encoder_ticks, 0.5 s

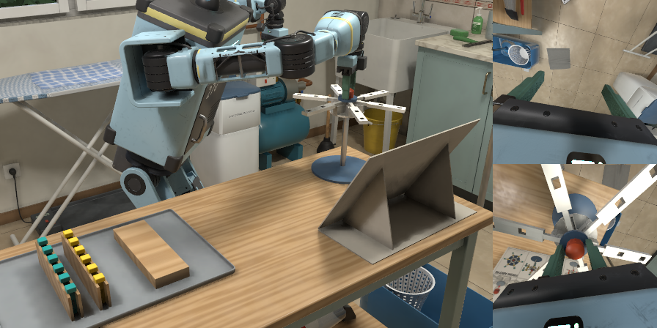R joints 116 -5 -85 67 -86 96 -95, 488 94 262, 0 0 -100, 21 98 0, 41. L joints 112 129 -80 132 -83 99 -126, 162 539 238, 0 0 -100, -77 64 0, 110. Torso joints 458. Base. Camera 607 -1527 770, -24 87 -42, 97 26 0
3372,1986,1078,2815,1072,3142,971,41,3321,3519,1134,3555,1100,3173,610,110,458,0,0,2048

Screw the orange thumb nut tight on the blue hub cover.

3364,1986,1091,2814,1060,3150,306,23,3321,3519,1134,3556,1100,3173,610,110,458,0,0,2048
